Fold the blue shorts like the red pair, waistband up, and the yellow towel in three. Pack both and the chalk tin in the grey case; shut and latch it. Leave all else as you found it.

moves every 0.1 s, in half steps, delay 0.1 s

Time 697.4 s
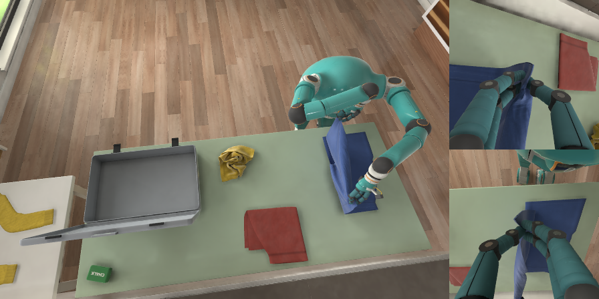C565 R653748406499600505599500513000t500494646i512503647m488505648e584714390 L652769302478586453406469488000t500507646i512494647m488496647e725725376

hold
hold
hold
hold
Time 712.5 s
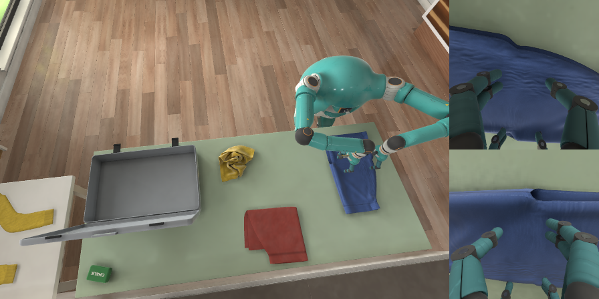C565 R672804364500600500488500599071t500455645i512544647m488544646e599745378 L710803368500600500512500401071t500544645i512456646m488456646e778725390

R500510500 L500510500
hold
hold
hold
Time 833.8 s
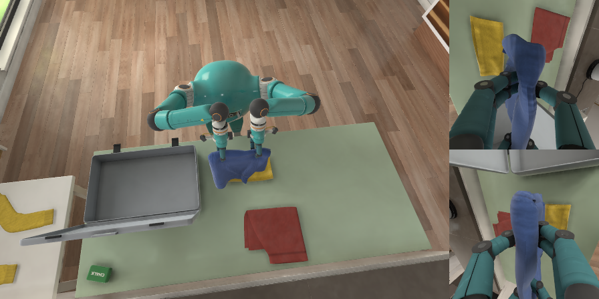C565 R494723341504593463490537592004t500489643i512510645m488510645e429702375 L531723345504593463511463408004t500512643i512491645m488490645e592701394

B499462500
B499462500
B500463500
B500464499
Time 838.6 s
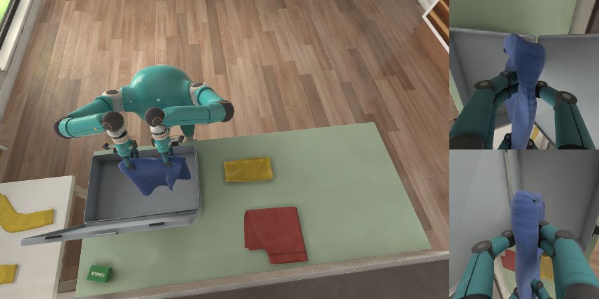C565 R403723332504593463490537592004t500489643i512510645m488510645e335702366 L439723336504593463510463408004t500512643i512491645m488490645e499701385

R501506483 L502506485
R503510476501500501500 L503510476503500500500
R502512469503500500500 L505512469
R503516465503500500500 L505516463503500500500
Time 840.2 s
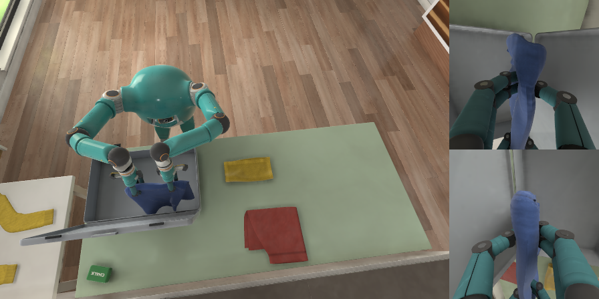C565 R405743310503596473489527596004t500489643i512510645m488510645e342714358 L441743315503596473512473404004t500512643i512491645m488490645e494712375

R499542511506500500500e488518495 L499542511506500500500
R499540514506500500500 L499542514506500500500
R498540515506500500500 L499540514506500500500
R496538517506500500500 L499538517504500502500
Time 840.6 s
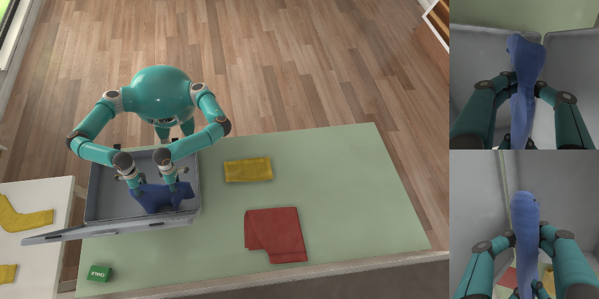C565 R405753313503597477488523597004t500489643i512510645m488510645e339718357 L441753317503597477512477403004t500512643i512491645m488490645e496716374

R496538520 L497538521504500502500
R497536524503500500500 L497536524504500502500
R497534527504500502500 L496534525
R497532527 L497532527503500500500
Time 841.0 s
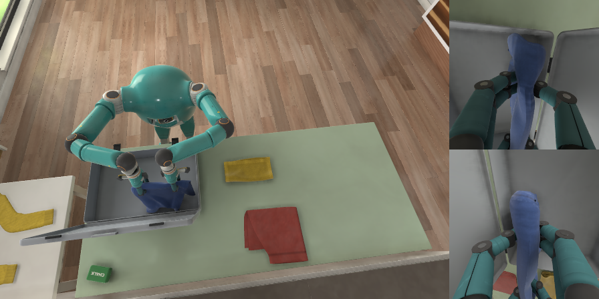C565 R404761317502598480488520597004t500489643i512510645m488510645e336722356 L441761321502598481512480403004t500512643i512491645m488490645e500720374

R496530525503500500500 L497530527504500499500
R498518515 L499518517503500500500
R500504506 L500504506
hold
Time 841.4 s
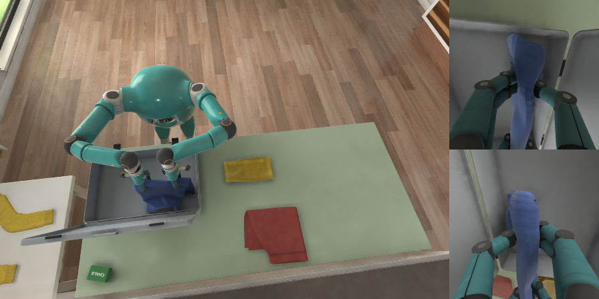C565 R404767322502598482488518598004t500489643i512510645m488510645e333725356 L440767326502598482512482402004t500512643i512491645m488490645e502722375

hold
hold
hold
hold
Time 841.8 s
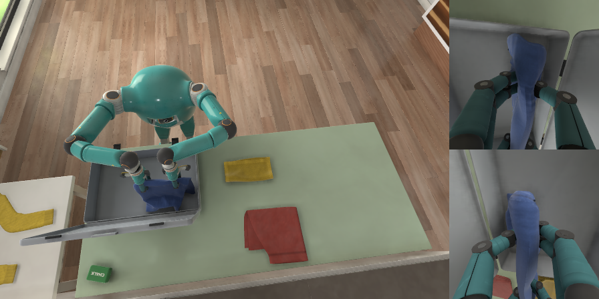C565 R404767322502598482488518598004t500489643i512510645m488510645e333725356 L440767326502598483512482402004t500512643i512491645m488490645e502722375

hold
R496514514503498500500 L498512513
R494526527504498499500e483506502 L496524525503500500500e510502505
R493530531504500499500e481506503 L495530531
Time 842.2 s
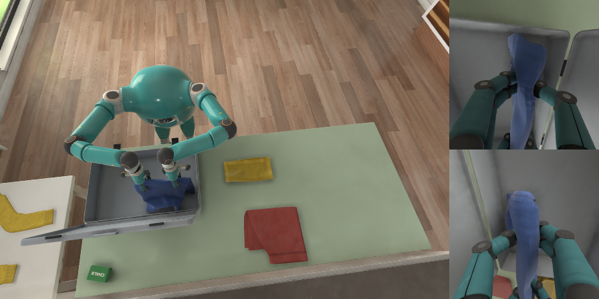C565 R403768323502599483488517598004t500489643i512510645m488510645e333725356 L440768327502598483512482402004t500512643i512491645m488490645e502723375

R494528532503500500500 L494526532
R495528534 L495528534503500500500
R497526535 L497526535
R497526535503500500500m500482492 L497526535
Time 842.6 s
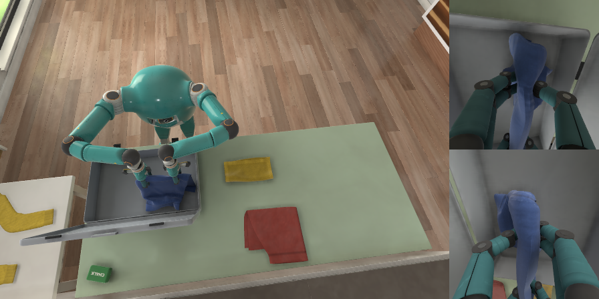C565 R402775330502599485487515598004t500489643i512510645m488510645e329727356 L439774335502599484512484402004t500512643i512491645m488490645e505724376

R497526535 L495526534503500500500
R495526534503500500500 L495528534
R495528534503500500500 L495528534
R497528532503500500500 L495528534503500500500
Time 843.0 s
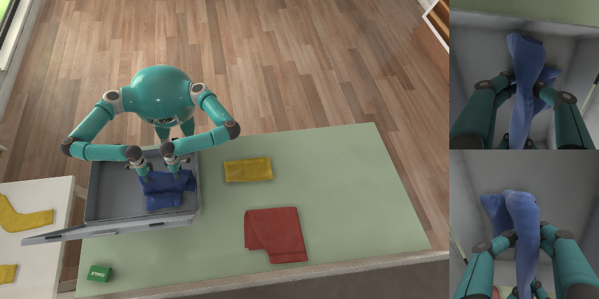C565 R401780338502599486487514598004t500489643i512510645m488511645e327729356 L438780342502599486512486402004t500512643i512491645m488490645e507726376

R497528532503500500500 L497528532504500502500
R495530534504500502500 L497528532504500502500
R497528532504500502500e497504500 L495528531
R497528532503500500500 L495528531503500500500
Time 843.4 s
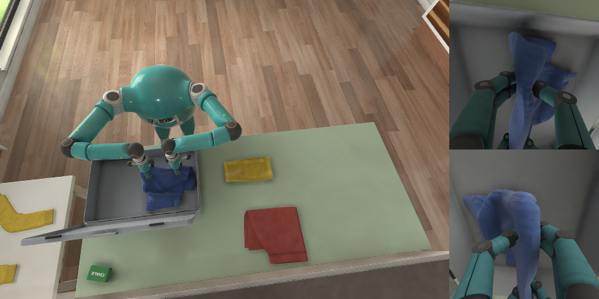C565 R400787346501599488487512598004t500489643i512510645m488511645e325732356 L437787350502599488512488402004t500512643i512491645m488490645e508729376

R497528532503500500500 L497528532504500502500
R495530534504500499500 L497530532504500502500
R497530532504500499500t500522488 L495530531503500500500
R495530531503500500500 L495530531503500500500
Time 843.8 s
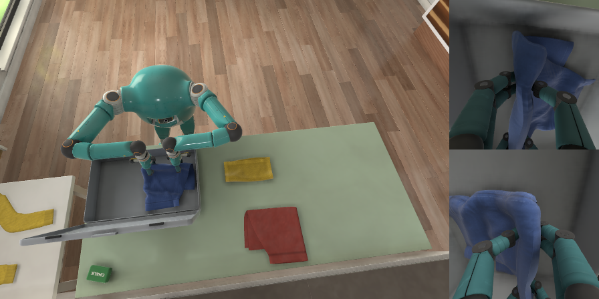C565 R399793353502600491487510599004t500489643i512510645m488511645e324734356 L436793357501600490512490401004t500511643i512491645m488490645e509732376

R495528531504500502500 L495528531503500500500e497508497
R497526530i500482492 L497526530503500500500e497508497
R499524525503500500500 L496524525503500500500e496510496
R499520520 L497520521e497506497
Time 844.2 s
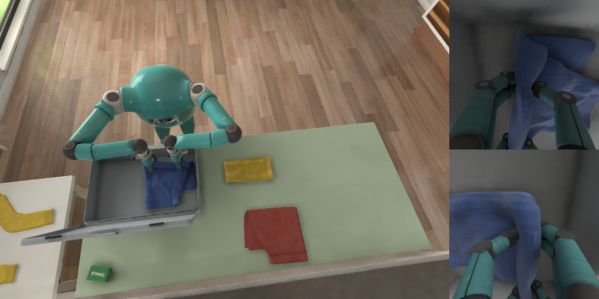C565 R398799360501600493488507599004t500490643i512510645m488511645e324737356 L435799363501600492513492401004t500511643i512491645m488490645e509734375

R498514515 L498514515503500500500
R498508510 L500508508i500518491
hold
L500500500
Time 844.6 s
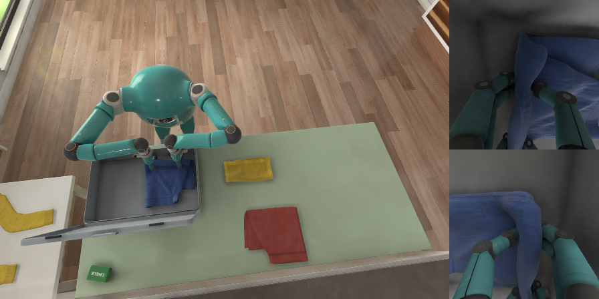C565 R398803363501600494487507599004t500489643i512510645m488511645e324739355 L435803367501600494512493401004t500511643i512491645m488490645e508735375

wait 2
Ri500483492m500482492
Rt500519490i500485493m500484493 Lt500480490i500516493m500516493
R500498500503500500500t500515493i500489495m500488495 L500498500501500501500t500484492i500513494m500513494
Rt500513495i500490496m500489496 Lt500486494i500511495m500512495
R501498499t500509496i500494497m500493497 L500498500503500500500t500490496i500507497m500508497
R501498499503500500500t500499500i500502500m500501500 L500498500t500501500i500498500m500499500
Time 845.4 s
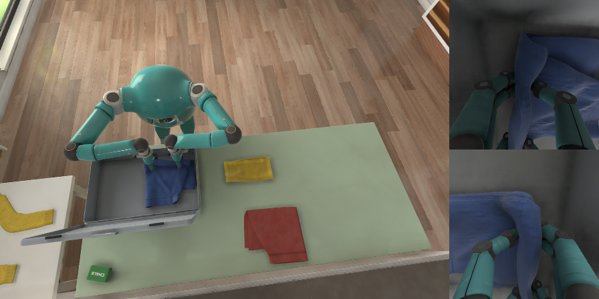C565 R398802363501600495487505599004t500489644i512510645m488511646e324739355 L435802367500600494513494401004t500511643i512490645m488490646e509735375

Rt500491502i500509501m500508501 L500498500t500508502i500491501m500492501
R500498500501500501500t500492502i500507501m500506501 L500498500503500500500
R500496500501500501500t500486502i500513501m500512501 L500496500t500513502i500487501m500487500
R501496499503500500500t500494500i500505500m500505500 L500498500503500500500t500506501i500495501m500494500
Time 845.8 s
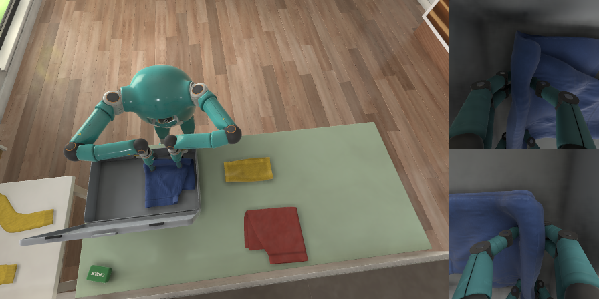C565 R398802363501600496487504599016t500483645i512516646m488517647e324739355 L435802367501600496512496401016t500517645i512484646m488484647e509735375

R501498499503500500500t500491500i500509500m500509500 L500498500t500509500i500492500m500492500
R500498500503500500500t500498500i500503500m500503500 L500498500501500501500t500503500i500497500m500497500
Rt500493500i500508500m500508500 L500496497501500501500t500507500i500492500m500493500
R500498500503500500500t500497500i500503500m500503500 L500498497503500500500t500503500i500496500m500497500
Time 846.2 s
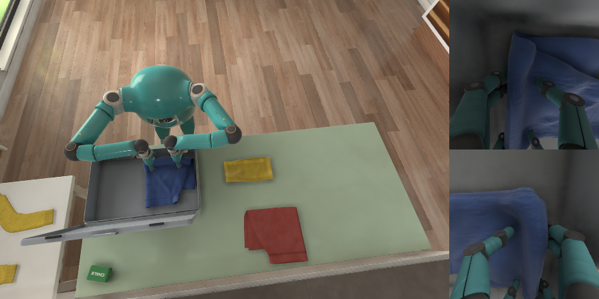C565 R398801363500600498487502599034t500474646i512525647m488525647e324739355 L435801367500600497512498401034t500527646i512475647m488475647e509735375

Rt500492500i500508500m500507500 L500498500t500507500i500492500m500493500
R501498499t500497500i500503500m500503500 L501498501503500500500t500503500i500497500m500497500
Rt500494500i500506500m500506500 Lt500506500i500494500m500494500
R500498500501500501500 L500500500
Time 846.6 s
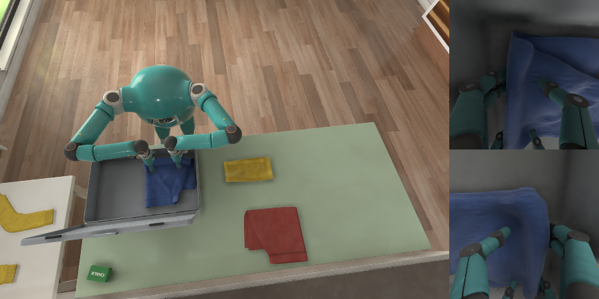C565 R398801363500600500487500599046t500468646i512531647m488531647e324739355 L435801367500600499512499401046t500532646i512469647m488469647e509735375

hold
hold
hold
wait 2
R500488500 L500488500
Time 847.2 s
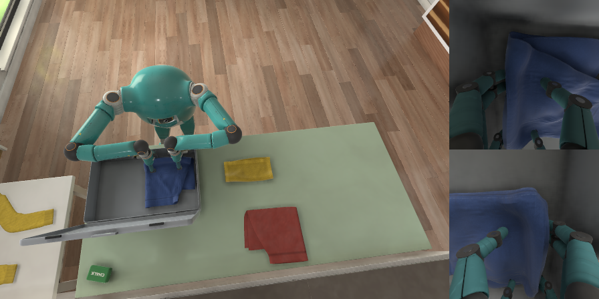C565 R398801363499600500487500599053t500464646i512535647m488535647e325739355 L435801367500600500512500401054t500536646i512465647m488465647e509735375

R500474500 L500474500
R500462500 L500462500
R500452500501502499500e495468507 L500452500e500490503
R500444497 L499444499e498470507
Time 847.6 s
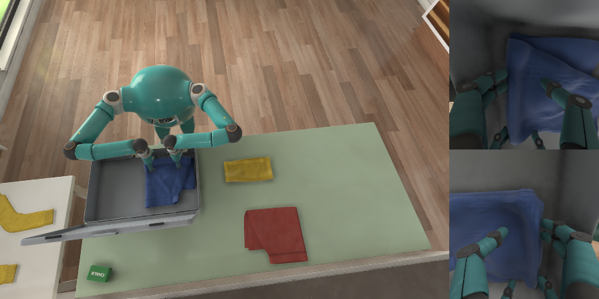C565 R398796363499600500487500599054t500464646i512535647m488535647e325736356 L435796367500600499512499401054t500536646i512465647m488465647e509733376

R500440497499500499500 L500440497e495458510
R498438494 L506438492e502466511
R497440484 L512440487e506472513
R494448476 L521448479503500500500
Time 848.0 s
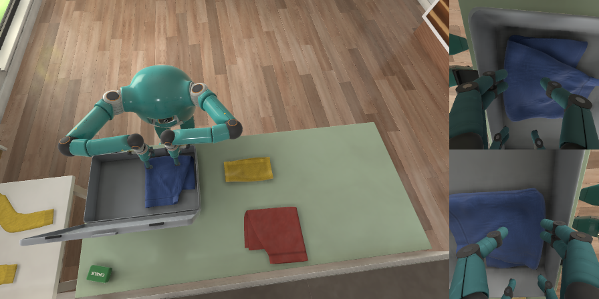C565 R398783362501600500488501599054t500464646i512535647m488535647e324729357 L435783366500600499512499401054t500536646i512465647m488465647e509726378

R492456467 L529456472
R491460460 L532460466
R490466458 L535466464
R488472460 L535474464
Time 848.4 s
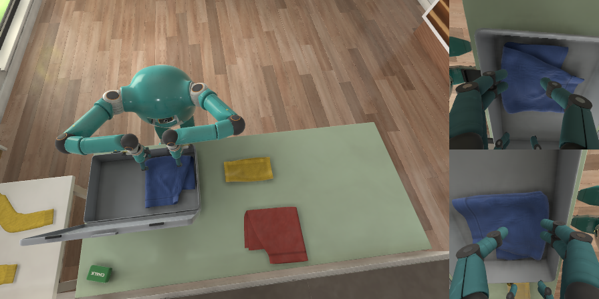C565 R397773355500600500488500599054t500464646i512535647m488535647e323725359 L441773360500600501512501401054t500536646i512465647m488465647e512723381

R490478461 L535478467
R493484468 L527484473
R496490477 L520490480
R498496489 L510496491
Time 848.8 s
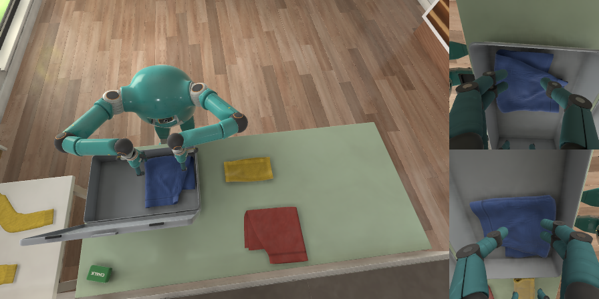C565 R395767347500600500488500599054t500464646i512535647m488535647e323724359 L448767353499600501512501401054t500536646i512465647m488465647e515722383

R499498496 L503498497
hold
L500500500
hold
B500501500
B500504500
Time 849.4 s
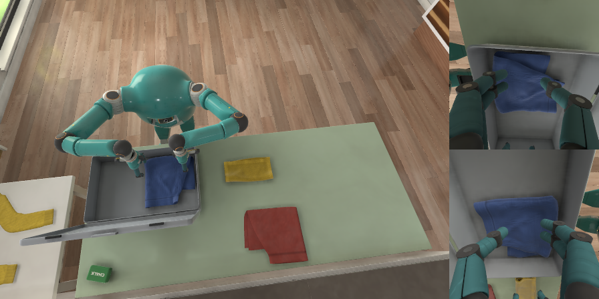C565 R394767345500600500488500599054t500464646i512535647m488535647e323724359 L449767352500600500512500401054t500536646i512465647m488465647e516722384

B500507500
B500510500
B500513500
B501516501
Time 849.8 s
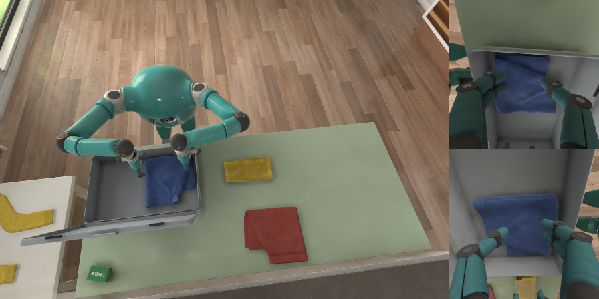C565 R397767345500600500488500599054t500464646i512535647m488535647e325724359 L452767352500600500512500401054t500536646i512465647m488465647e518722384

B501518501
B500521500
B500523500
B501525501
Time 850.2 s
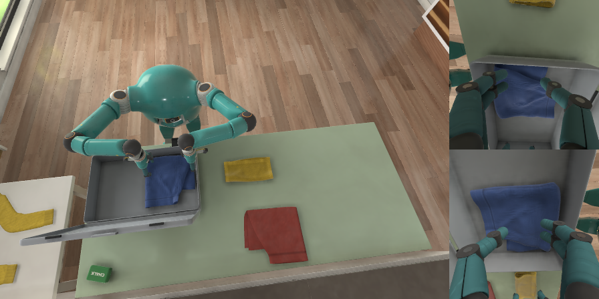C565 R405767346500600500488500599054t500464646i512535647m488535647e333724360 L460767353500600500512500401054t500536646i512465647m488465647e526722385

B501528501
B501530500
B500532500
B500533501
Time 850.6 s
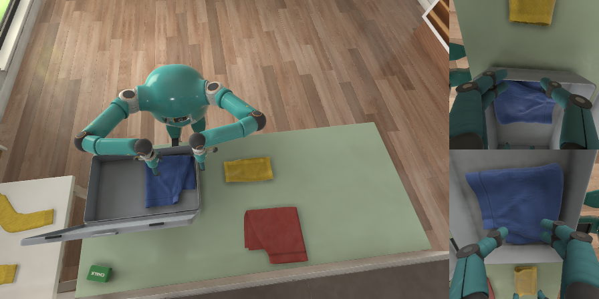C565 R417767347500600500488500599054t500464646i512535647m488535647e346724361 L472767354500600500512500401054t500536646i512465647m488465647e538722386

B501534501
B501536501
B501537501
B501538501
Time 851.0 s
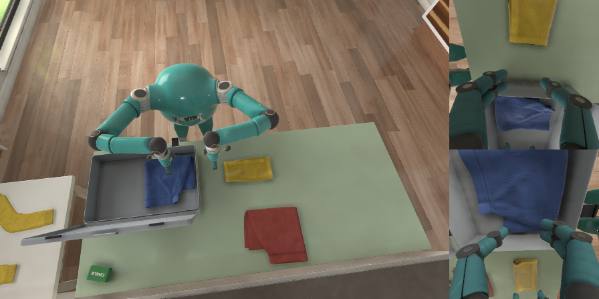C565 R432767348500600500487500599054t500464646i512535647m488535647e361724362 L487767355500600500513500401054t500536646i512465647m488465647e554722387

B501539500
B501539500
B501539501
B501539501
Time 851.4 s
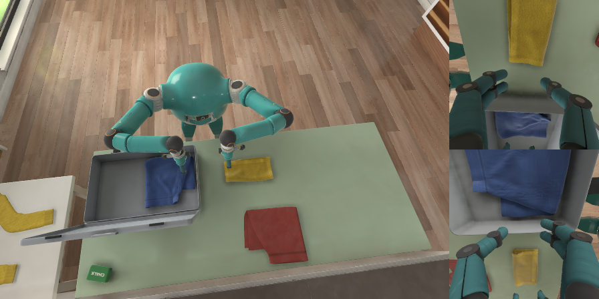C565 R450767350500600500487500599054t500464646i512535647m488535647e378724363 L504767357500600500513500401054t500536646i512465647m488465647e571722389

B500539501
B500538501
B501538501
B501537501
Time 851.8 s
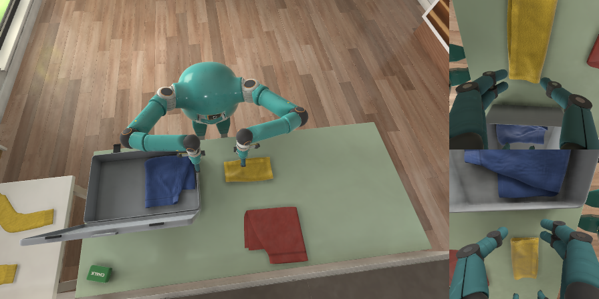C565 R467767351500600500487500599054t500464646i512535647m488535647e395724365 L522767359500600500513500401054t500536646i512465647m488465647e588722391

B501536501
B501535500
B501533500
B500531501
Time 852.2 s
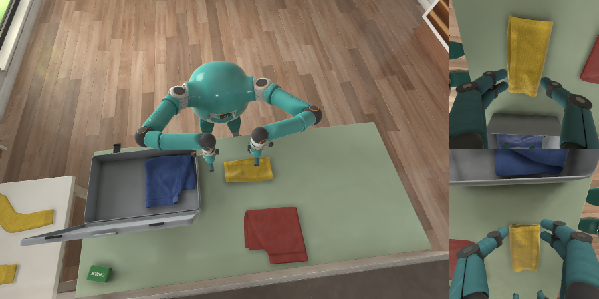C565 R483767353500600500487500599054t500464646i512535647m488535647e412724366 L538767360500600500513500401054t500536646i512465647m488465647e604722393

B500530501
B501528501
B501526500
B501523500
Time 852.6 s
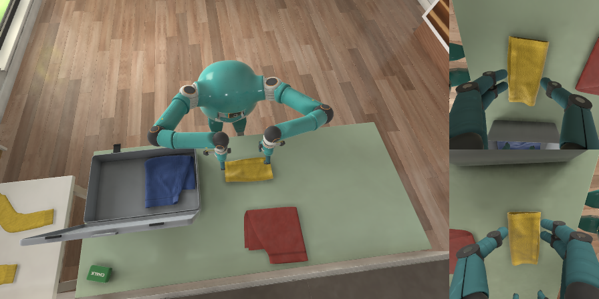C565 R497767354500600500486500599054t500464646i512535647m488535647e425724367 L552767362500600500514500401054t500536646i512465647m488465647e618722394

B500520500
B500518501
B500516501
B500513500
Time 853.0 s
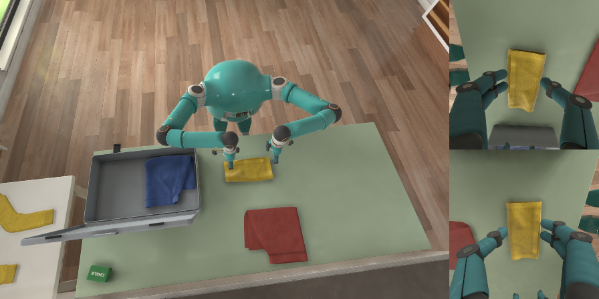C565 R506767355500600500486500599054t500464646i512535647m488535647e434724368 L561767363500600500514500401054t500536646i512465647m488465647e627722395

B500510500
B501507500
B501504500
hold
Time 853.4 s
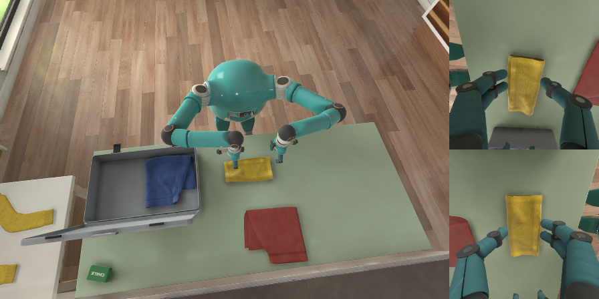C565 R511767356500600500486500599054t500464646i512535647m488535647e439724368 L566767363500600500514500401054t500536646i512465647m488465647e632722396

hold
R499500501
hold
hold
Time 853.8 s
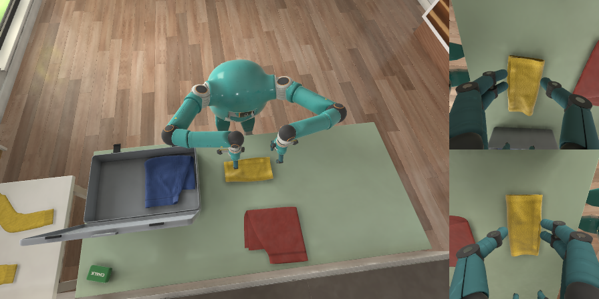C565 R511767355500600500486500599054t500464646i512535647m488535647e439724368 L566767363500600500514500401054t500536646i512465647m488465647e632722396

R500514500 L493514498
R499530501500502500500t500499500i500501500m500501500 L483530496500502500500t500501500i500499500m500499500
R496544501 L476544492
R497556503500502500500t500498500i500502500m500502500 L471556491500502500500t500502500i500498500m500498500
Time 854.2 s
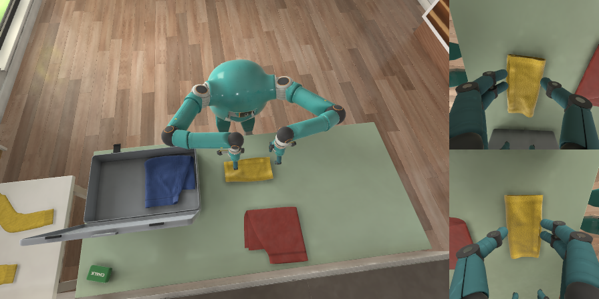C565 R511771356500600500487500599054t500464646i512535647m488535647e439726368 L564771362500600500513500401054t500536646i512465647m488465647e631723394

R497568503500504500500 L472568493500504500500
R499576501500504500500t500498500i500502500m500502500 L475576493499504499500t500502500i500498500m500498500
R499580501500504500500t500498500i500502500e493534495 L481580493499504499500m500498500
R499582501e496532496 L486580496500504500500e492524488
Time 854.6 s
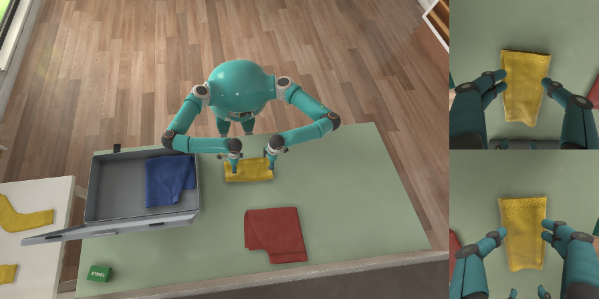C565 R510786356500600500490500599057t500462646i512537647m488537647e437733367 L558786360501600500511500401058t500538646i512463647m488463647e627730389

R500576500500502500500 L493574498
R500566500e500522497 L499566499499502501500e503538495
R500554500e500526497 L501556501
R499540499 L501540501
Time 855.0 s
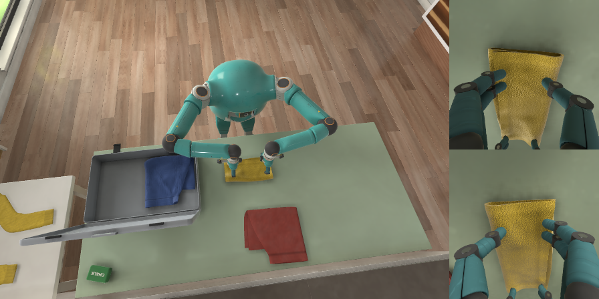C565 R510802356500600500491500600059t500461646i512538647m488537647e437739366 L556802360500600500509500400059t500538646i512463647m488462647e626737387

R499522501 L500520500
hold
L500500500
hold
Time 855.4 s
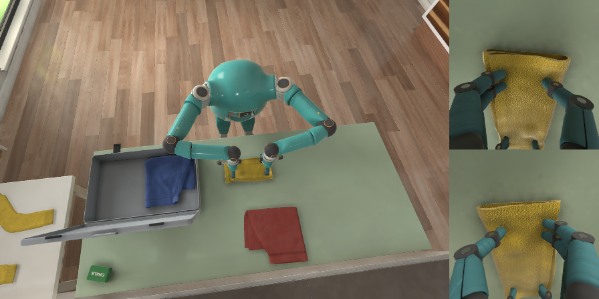C565 R510806356500600500491500600060t500461646i512538647m488537647e436743366 L556806360500600500509500400059t500539646i512463647m488462647e626740387

hold
R500504500 L500502500
L500506500
R500504500t500501500 L500508500i500499500
R500504500m500501500 L500506500
R500506500 L500506500
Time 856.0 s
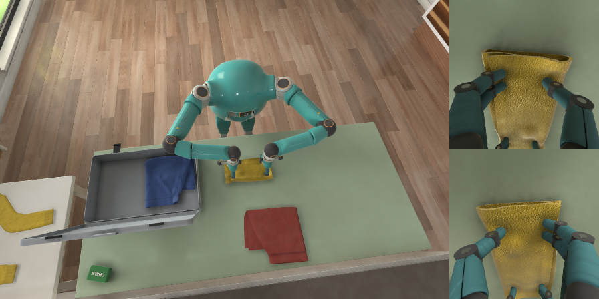C565 R510806356500600500491500600060t500461646i512538647m488537647e436743366 L556807360500600500509500400059t500539646i512462647m488462647e626741387

Rm500501499
Lt500501500
R500504500501500501500 Li500499500
R500506500m500501500 L500506500
hold
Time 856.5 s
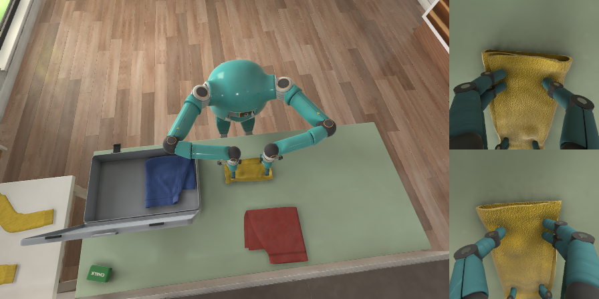C565 R510807356500600500491500600060t500461645i512538647m488538646e437743365 L556807360500600500509500400059t500539646i512463647m488462647e626741387

Ri500501500
Li500498500m500499500
Rm500501501
hold
Li500499500
Rt500506500i500496500m500496500 Lt500495499i500504500m500504500
R500506500t500511498i500492499m500492499 L500506500t500489498i500508499m500508499
Rt500515497i500489498m500489498 Lt500486498i500511499m500511499
Rt500515497i500488498m500488498 L500506497t500485498i500512499m500512499
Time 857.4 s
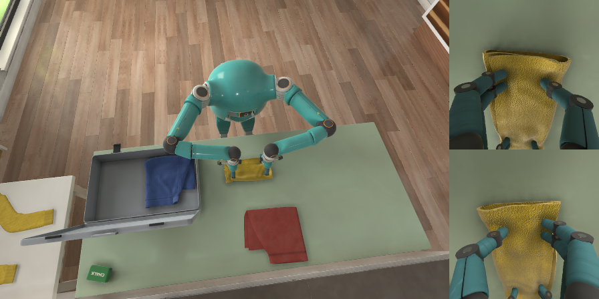C565 R510807356500600500491500600050t500467645i512534646m488534646e437743365 L556807360500600500509500400051t500533644i512466646m488466646e626741387

R499506499t500509499i500491499 L500506497i500509499m500510499
Rt500503500i500495500m500495500 L501506499t500495500i500506500
R499504499t500500501i500497501 Lm500504500
R499506499t500499501i500499501m500499501 L501508499t500501501i500502501m500502501
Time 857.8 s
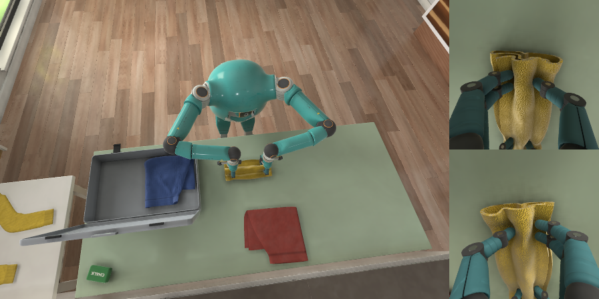C565 R510807356500600500491500600031t500477643i512525645m488525645e437744365 L556807360500600500509500400030t500523644i512475645m488475645e626741387

Rt500498501 Lt500501501i500501501m500501501
Rt500498501i500500501m500500501 Lt500502501
R500506497 Li500500501m500500501
Rt500498501
Rt500497502i500502501m500502501 Lt500503501i500498501m500498501
Rt500494502i500505501m500505501 L503506497t500507501i500495501m500495501
Rt500492501i500506501m500506501 Lt500509501i500493501m500493501
Rt500492501i500507501m500507501 Lt500509501i500493501m500493501
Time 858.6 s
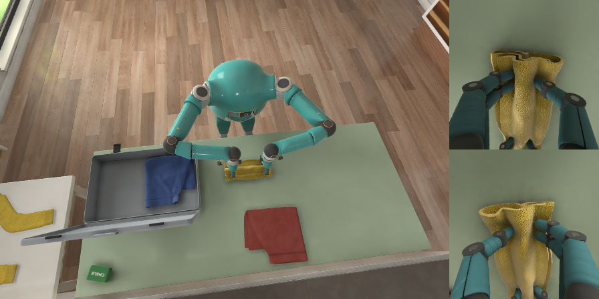C565 R510807356500600500491500600035t500474645i512526646m488526646e437744365 L556807360500600500509500400034t500526645i512475646m488475646e626741387

Rt500492501i500507501m500507501 Lt500507501i500492501m500493501
Ri500507501m500507501 Lt500506501i500493501m500493501
Rt500495500i500507501 Li500493501m500493501
Rt500499500i500502501m500502501 Lt500502501i500497501m500497501
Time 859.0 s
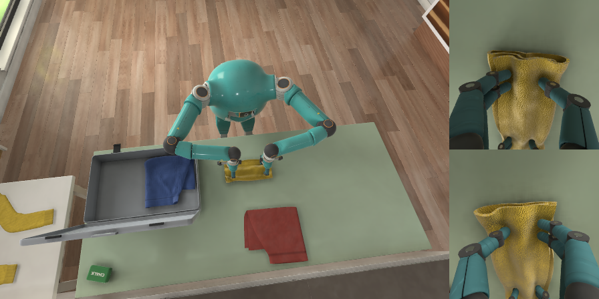C565 R510807356500600500491500600045t500468646i512530646m488530646e437744365 L556807360500600500509500400046t500533645i512470646m488470646e626741387

Rt500505499i500497500m500497500 Lt500496499i500503500m500503500
Rt500510498i500493499m500493499 Lt500490498i500507499m500508499
Rt500515497i500489498m500489498 Lt500484496i500511498m500511498
R499506499t500516496i500487497m500488497 Lt500483495i500513497m500513497
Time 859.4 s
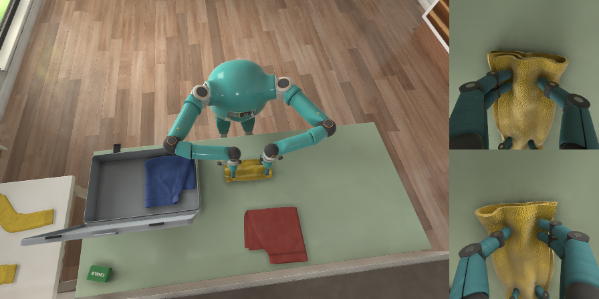C565 R510807356500600500491500600039t500472644i512528646m488528646e437744365 L556807360500600500509500400039t500529644i512473646m488473646e626741387

Rt500512497i500489498m500489498 Lt500486497i500512498m500512498
Rt500507499 Lt500493499i500508499m500508499
R500506500t500501501i500497501m500497501 L500506500t500498501i500504500m500504500
Rt500499502i500499501m500499501 Lt500501502i500503501m500502501
